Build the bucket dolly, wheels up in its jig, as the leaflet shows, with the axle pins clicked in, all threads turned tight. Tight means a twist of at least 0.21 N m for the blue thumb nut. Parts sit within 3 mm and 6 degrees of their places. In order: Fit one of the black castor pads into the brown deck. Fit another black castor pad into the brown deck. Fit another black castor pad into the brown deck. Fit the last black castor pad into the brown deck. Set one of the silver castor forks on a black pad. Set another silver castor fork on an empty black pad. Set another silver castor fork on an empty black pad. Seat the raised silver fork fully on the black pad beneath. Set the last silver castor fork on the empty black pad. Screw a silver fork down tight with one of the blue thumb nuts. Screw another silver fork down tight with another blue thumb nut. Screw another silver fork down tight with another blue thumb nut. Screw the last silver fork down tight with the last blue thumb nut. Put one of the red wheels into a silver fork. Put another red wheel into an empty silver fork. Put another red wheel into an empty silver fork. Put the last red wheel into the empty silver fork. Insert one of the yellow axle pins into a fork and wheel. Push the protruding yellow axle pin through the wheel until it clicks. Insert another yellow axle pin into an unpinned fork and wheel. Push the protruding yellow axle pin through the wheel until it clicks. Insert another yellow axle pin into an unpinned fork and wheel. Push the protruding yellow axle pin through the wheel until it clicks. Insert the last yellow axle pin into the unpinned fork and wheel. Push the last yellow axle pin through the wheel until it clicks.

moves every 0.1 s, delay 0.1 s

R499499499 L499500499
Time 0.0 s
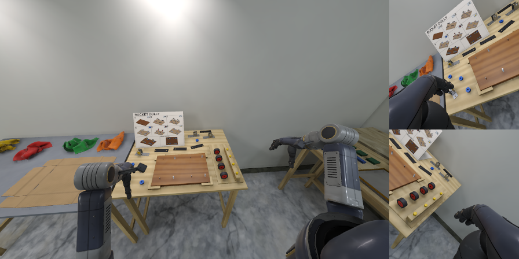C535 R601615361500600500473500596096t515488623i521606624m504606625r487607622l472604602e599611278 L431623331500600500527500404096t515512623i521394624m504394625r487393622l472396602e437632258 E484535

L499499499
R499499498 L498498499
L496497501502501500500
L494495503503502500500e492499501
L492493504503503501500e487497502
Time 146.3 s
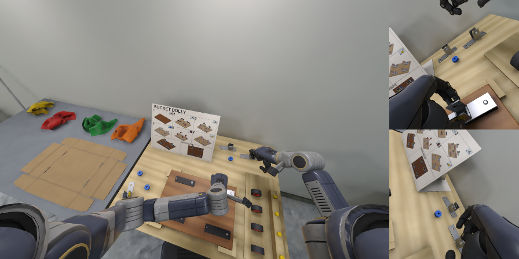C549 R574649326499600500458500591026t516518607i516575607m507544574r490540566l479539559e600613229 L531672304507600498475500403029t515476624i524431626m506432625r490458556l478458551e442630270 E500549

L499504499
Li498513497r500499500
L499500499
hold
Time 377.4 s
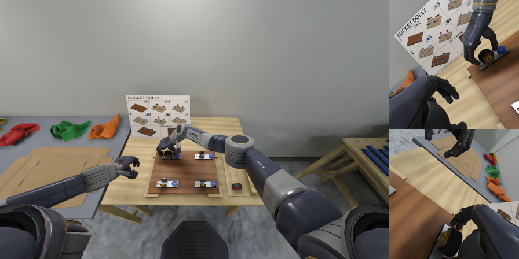C549 R457674355500600500400500501062t514508625i524585625m507585625r490540559l478540554e536593309 L423655319500600500500500400042t515482624i524425625m506424625r490460566l479460559e371568244 E500549

Rt501500500l501498503
R502496498r500500502l501499503
R502490498r500500502
R503481499r500500502l500500502
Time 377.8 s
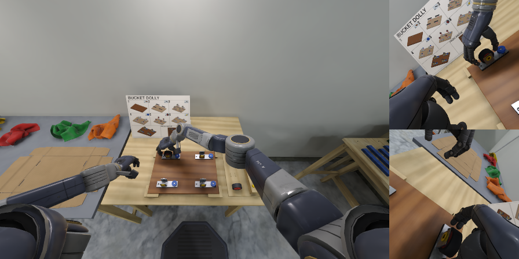C549 R457673355500600500400500501062t515508624i524585625m507586625r490540563l479539558e537593310 L423655319500600500500500400042t515482624i524425625m506424625r490460566l479460559e371568244 E500549

R506472499r500500502e517484510
R518470498r500500502e529482512
R533474495e543486509
R545481494e551491503
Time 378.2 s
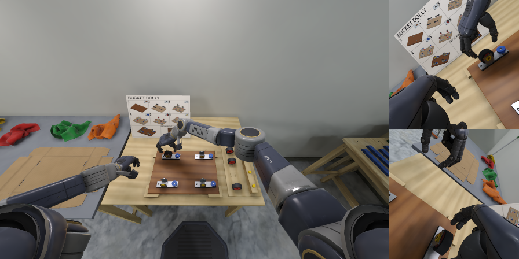C549 R462662355500600501400500501062t515508625i524585625m507586625r490540565l478539559e552586314 L423655319501600500500500400042t515482624i524425625m506424625r490460566l479460559e372569244 E500549

R550488494e550495497
R551494493499501500500e547498492
R551497493e544499489
R551498493e542500486
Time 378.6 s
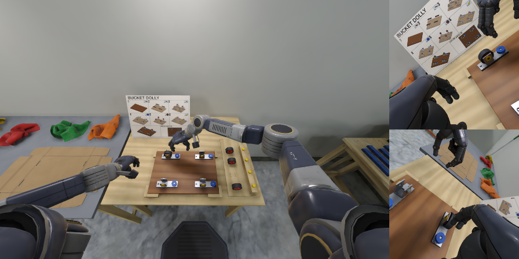C549 R483657352500600501400500502062t515508625i524585625m507586625r490540566l478539559e573584311 L423655319500600500500500400042t515482624i524425625m506424625r490460566l479460559e371568244 E500549

R551499494e540502482
R552499494e537501481
R552500494500501500500e535500479
R551500494e532501478
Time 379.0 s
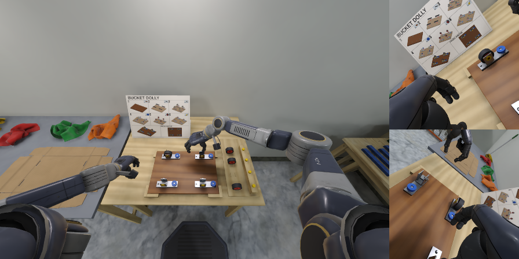C549 R506657350500600501400500502062t515508625i524585625m507586625r490540566l478539559e591584302 L423655319501600500500500400042t515482624i524425625m506424625r490460566l479460559e371568244 E500549

R551500493e529502476
R551500493e527500476
R551501494
R551502494499501500500
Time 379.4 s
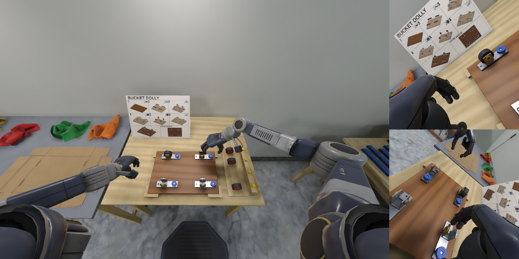C549 R528657347500600501400500503062t515508625i524585625m507586625r490540566l478539559e603585291 L423655319500600500500500400042t515482624i524425625m506424625r490460566l479460559e371568244 E500549

R551504494e518502477
R546509495e513502481
R538515496e506506487
R526519497
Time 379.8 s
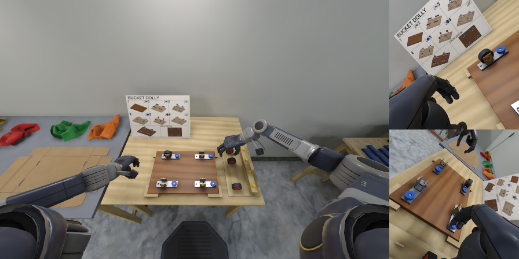C549 R549660346499600500400499504062t515508625i524585625m507586625r490540566l478539559e609587282 L423655319500600500500500400042t515482624i524425625m506424625r490460566l479460559e371568244 E500549

R513519497
R504514498
R501506499
hold
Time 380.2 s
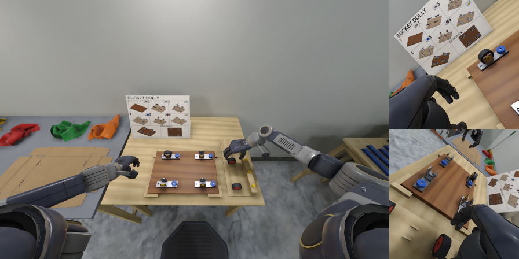C549 R554668345499600500400499504062t515508625i524585625m507586625r490540566l478539559e608590281 L423655319500600500500500400042t515482624i524425625m506424625r490460566l479460559e371568244 E500549

hold
R500507501
R500515503501498499500
R500518502
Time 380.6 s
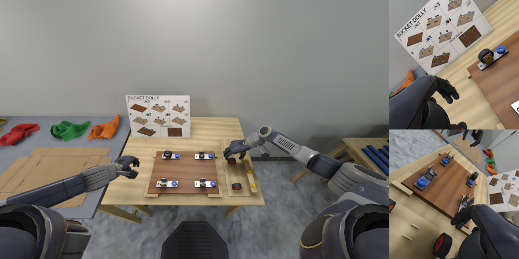C549 R554670345500600500400500504062t515508625i524585625m507586625r490540566l478539559e607592282 L423655319500600500500500400042t515482624i524425625m506424625r490460566l479460559e371568244 E500549

R500517501500498500500
R500515500500499500500e493505505
R500511499
hold
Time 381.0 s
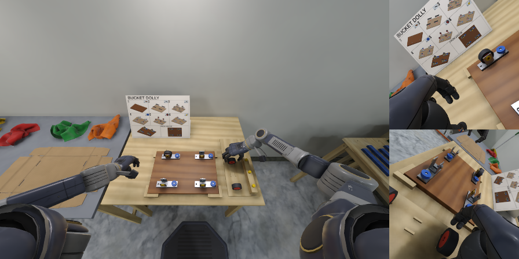C549 R554677346500600500400500501062t515508625i524585625m507586625r490540566l478539559e604595283 L423655319500600500500500400042t515482624i524425625m506424625r490460566l479460559e371568244 E500549

R500501499
hold
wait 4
R499500499
hold
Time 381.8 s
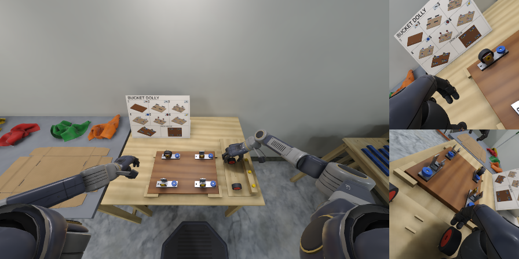C549 R554678346500600500400500501062t515508625i524585625m507586625r490540566l478539559e603595284 L423655319500600500500500400042t515482624i524425625m506424625r490460566l479460559e371568244 E500549

hold
hold
Rt500505500i500495500m500495500
R501500499
R501501499i500495500m500495500
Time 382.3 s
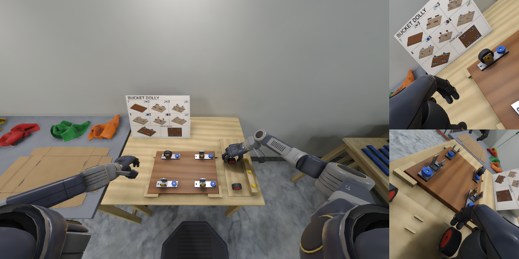C549 R554678346500600500400500501055t515511625i524581625m507582625r490540566l478539559e603595284 L423655319500600500500500400042t515482624i524425625m506424625r490460566l479460559e371568244 E500549

Rt500504500i500495500m500495500
R500500499t500504500i500495500m500495500
Rt500504500i500495500m500495500
R501500499t500499500i500501500m499500500
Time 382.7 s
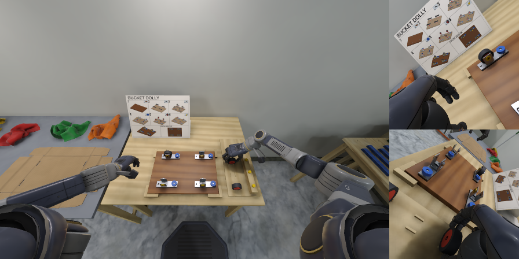C549 R554679346500600500400500501047t515515625i524577626m507577625r490540566l478539559e603596284 L423655319500600500500500400042t515482624i524425625m506424625r490460566l479460559e371568244 E500549

Rt500507499i499497499m500497499
Rt501515498i499493499m500493498r500500497l501501498
Rt501520496i499489498m500490497l501501497
R500499499r500500497
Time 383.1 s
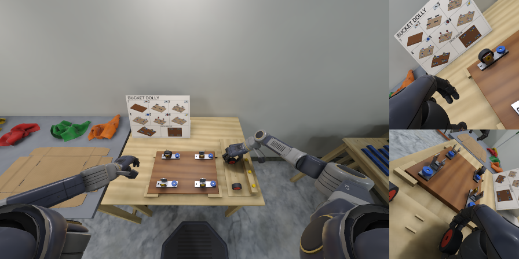C549 R554679346500600500400500501045t515517624i524576625m507577625r490540563l479539557e603596284 L423655319500600500500500400042t515482624i524425625m506424625r490460566l479460559e371568244 E500549

R500492499t501520496i499489498m499489497r500500497l501500498
R498485498m499489498r500500497l501500498
R487482494l500500498
R474482489m500490498r500501497l500500498e505491501
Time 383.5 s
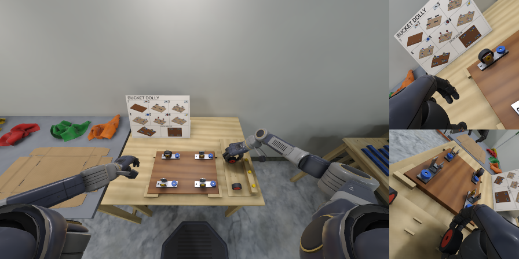C549 R552674345500600501400500501044t515517624i523576625m506576625r490540560l479540555e605594283 L423655319500600500500500400042t515482624i524425625m506424625r490460566l479460559e371568244 E500549

R461484486e502491505
R453488483r500501497l500501498e497494509
R449490481e494496511
R449491482e490497514
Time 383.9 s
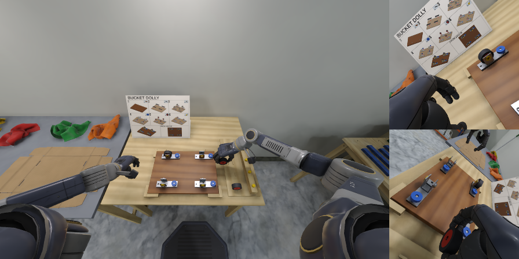C549 R533668339501600500400501501044t515517624i523576625m506576625r490541557l479540552e605590286 L423655319500600500500500400042t515482624i524425625m506424625r490460566l479460559e371568244 E500549

R449492481r500501499l500501499e487497518
R449493481e484496521
R449493481e480495523
R449492482r499502499e477494524
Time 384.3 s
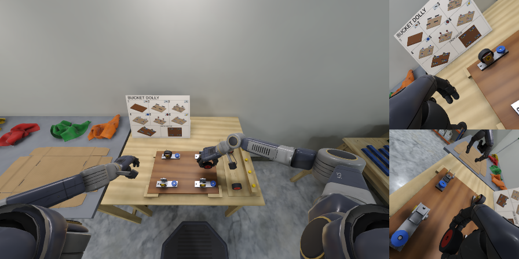C549 R510665331501600500400501501044t515517624i523576625m506576625r490542556l478541551e598588295 L423655319500600500500500400042t515482624i524425625m506424625r490460566l479460559e371568244 E500549

R449493481e473494525
R450493481e469495525
R450492482e466495523
R449492482501500501500e462497521
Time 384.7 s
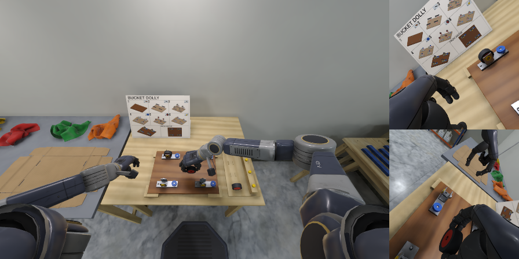C549 R488662323501600500400501501044t515517624i523576625m506576625r490543556l478541551e584585306 L423655319500600500500500400042t515482624i524425625m506424625r490460566l479460559e371568244 E500549

R449493481e459498519
R451494481e457501515
R454496483e458502511
R459499485e461503507
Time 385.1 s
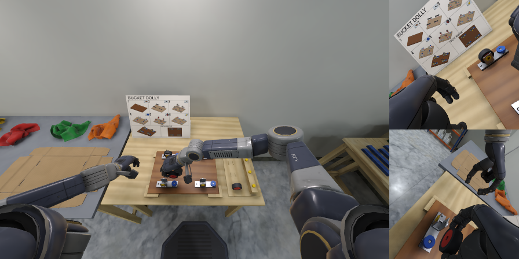C549 R466660316500600501400500501044t515517624i523576625m506576625r490543556l478541551e566585313 L423655319500600500500500400042t515482624i524425625m506424625r490460566l479460559e371568244 E500549

R472504489e471505503
R484508493
R494506496
hold
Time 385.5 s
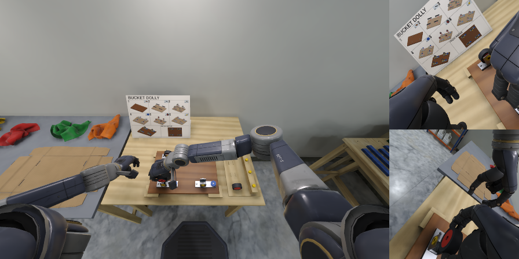C549 R457663312500600501400500501044t515517624i523576625m506576625r490543556l478541551e557587314 L423655319501600500500500400042t515482624i524425625m506424625r490460566l479460559e371568244 E500549

hold
hold
hold
hold
R501501499500499500500
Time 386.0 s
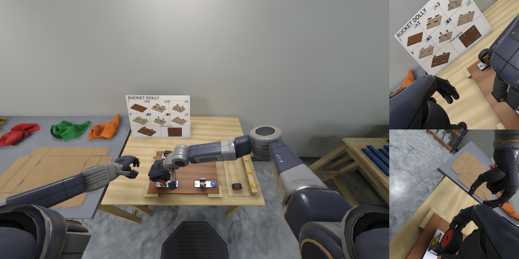C549 R457663312500600501400500501044t515517624i523576625m506576625r490543556l478541551e557587314 L423655319501600500500500400042t515482624i524425625m506424625r490460566l479460559e371568244 E500549

R501502500
hold
hold
R501501499
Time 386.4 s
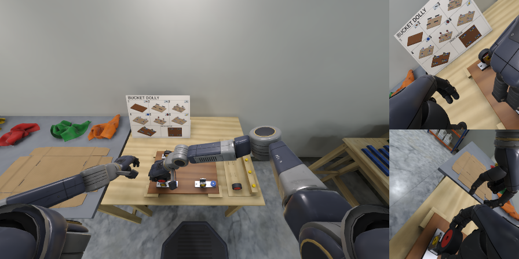C549 R457663313500600501400500500044t515517624i523576625m506576625r490543556l478541551e557587313 L423655319500600500500500400042t515482624i524425625m506424625r490460566l479460559e371568244 E500549

R501502499
R501503499
R501503498
hold
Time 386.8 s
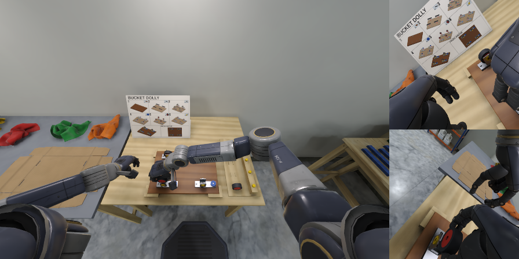C549 R457665313500600501400500500044t515517624i523576625m506576625r490543556l478541551e556588313 L423655319500600500500500400042t515482624i524425625m506424625r490460566l479460559e371568244 E500549

hold
hold
R501504499
R501510499
R501512499
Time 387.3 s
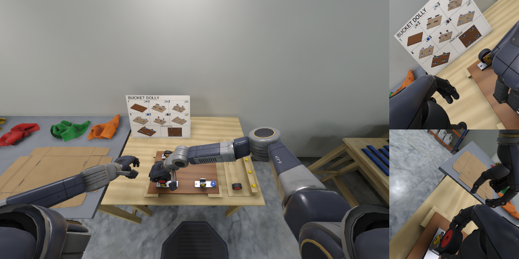C549 R457666313500600501400500500044t515517624i523576625m506576625r490543556l478541551e556590313 L423655319500600500500500400042t515482624i524425625m506424625r490460566l479460559e371568244 E500549

R501511499
R501511499
R501511499
R501508499
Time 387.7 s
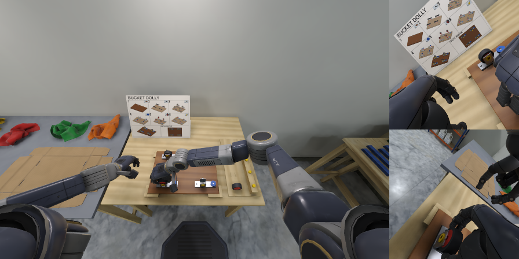C549 R457672313500600501400500500044t515517624i523576625m506576625r490543556l478541551e555593311 L423655319500600500500500400042t515482624i524425625m506424625r490460566l479460559e371568244 E500549

R501504499e497500500
hold
hold
hold
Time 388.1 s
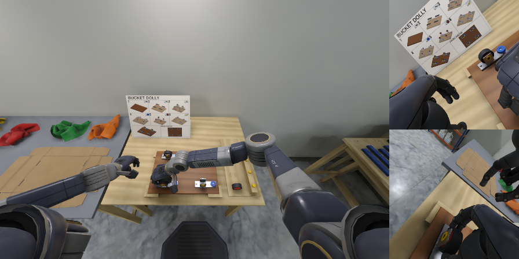C549 R457674313500600501400500500044t515517624i523576625m506576625r490543556l478541551e555593311 L423655319500600500500500400042t515482624i524425625m506424625r490460566l479460559e371568244 E500549

Rt500510499i500495500m500495499
R501500499t499500500i500499500m500499500
Rt500499500i500501500m500501500
Rt500498500i500503500m500503500
Rt500497500i500504500m500504500
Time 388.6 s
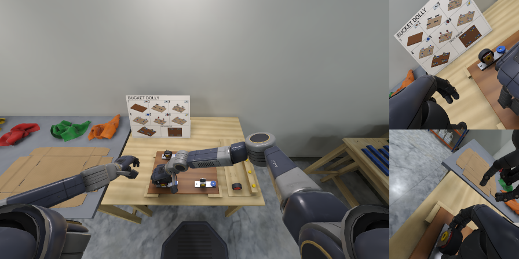C549 R457674313500600501400500500048t515514624i524577625m506577625r490543556l478541551e555593311 L423655319500600500500500400042t515482624i524425625m506424625r490460566l479460559e371568244 E500549

Rt500493500i500508500m500508500r500499502l500500502
Rt500495500i500506500r501496503l500499504
Rm500504500r500499505l500499503
Ri500501500r500499503l501498505
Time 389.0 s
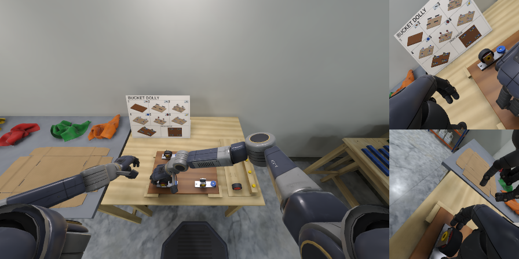C549 R457674313500600501400500500061t515509624i524584625m506585625r490540558l478541554e555593311 L423655319500600500500500400042t515482624i524425625m506424625r490460566l479460559e371568244 E500549

Rr500500502l501500503
R501495499r500501504l500500502
R501489499r500501504l500500502
R503481500l501499502
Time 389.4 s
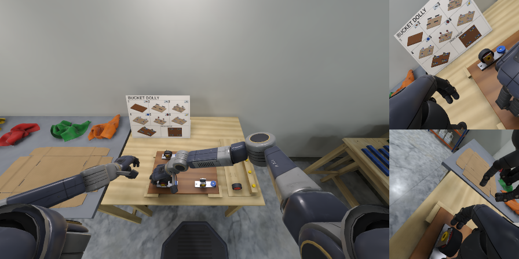C549 R457673313500600501400500500062t515508624i524585625m506585625r490541563l478540558e555592312 L423655319500600500500500400042t515482624i524425625m506424625r490460566l479460559e371568244 E500549

R506473502r500500501l501500501
R516471507r500499501l501500501e518482506
R530474514e530482503
R540481520r500499501e538488497
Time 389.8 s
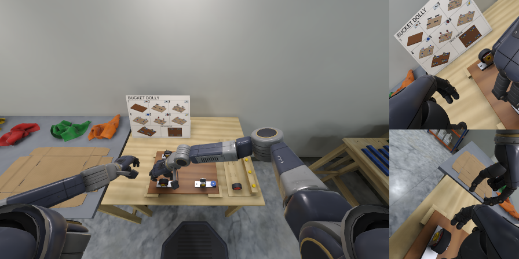C549 R462662315500600501400500500062t515508624i524585625m506585625r490541565l479539559e564585313 L423655319501600500500500400042t515482624i524425625m506424625r490460566l479460559e371568244 E500549

R545488522e540495491
R546494522e538498488
R546497522e535500486
R546499523e532502484
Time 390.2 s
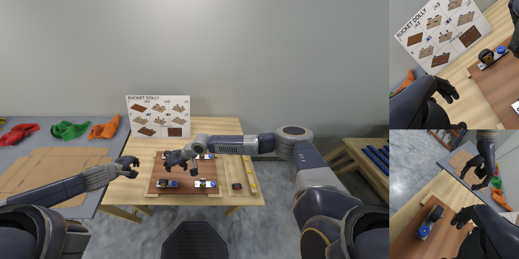C549 R481657325500600501400500500062t515508624i524585625m506585625r490540566l479539560e581584308 L423655319500600500500500400042t515482624i524425625m506424625r490460566l479460559e371568244 E500549

R546499523e528504483
R546500523e525504483
R547500523e522504483
R547499523e519503484
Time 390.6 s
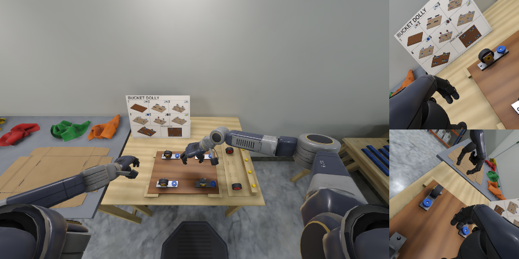C549 R501657336500600501400500500062t515508624i524585625m506585625r490540566l479539560e593585300 L423655319500600500500500400042t515482624i524425625m506424625r490460566l479460559e371568244 E500549

R546500523e515503487
R546500524e512502489
R546500523e509501491
R546500523499501500500e506501494
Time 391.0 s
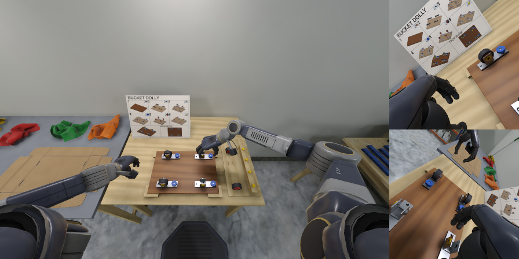C549 R521657347500600501400500500062t515508624i524585625m506585625r490540566l479539560e599586295 L423655319500600500500500400042t515482624i524425625m506424625r490460566l479460559e371568244 E500549

R546501523e503501497
R546502523
R546504523
R541509521e492501507
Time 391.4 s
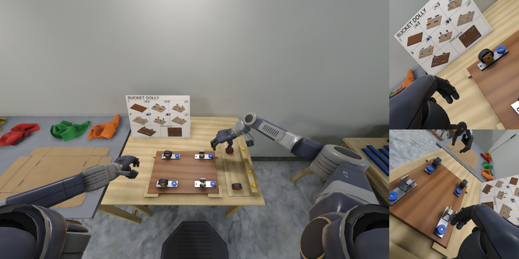C549 R541658357499600500400499501062t515508624i524585625m506585625r490540566l479539560e599587294 L423655319500600500500500400042t515482624i524425625m506424625r490460566l479460559e371568244 E500549

R534515518e488501509
R524519512
R512519505
R504513501
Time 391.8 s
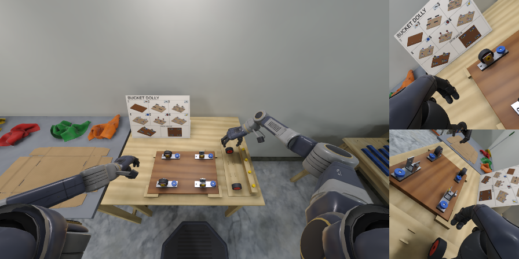C549 R554665364499600500400499501062t515508624i524585625m506585625r490540566l479539560e594590297 L423655319500600500500500400042t515482624i524425625m506424625r490460566l479460559e371568244 E500549

R501506499
hold
hold
R500507499
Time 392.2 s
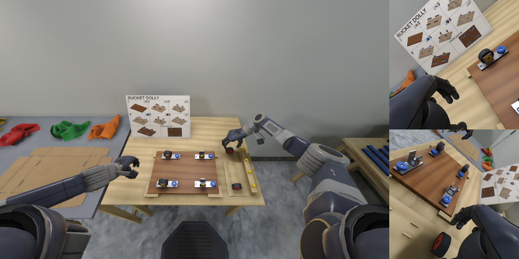C549 R555668364499600500400499501062t515508624i524585625m506585625r490540566l479539560e594590297 L423655319500600500500500400042t515482624i524425625m506424625r490460566l479460559e371568244 E500549

R499515500
R499518500500499499500
R500518499
R500515499501500500500
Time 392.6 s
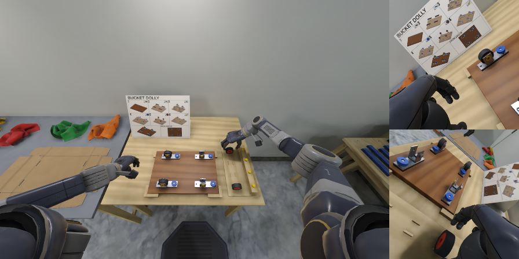C549 R554674365500600500400500500062t515508624i524585625m506585625r490540566l479539560e589594299 L423655319500600500500500400042t515482624i524425625m506424625r490460566l479460559e371568244 E500549

R500511499
R501505499
hold
hold
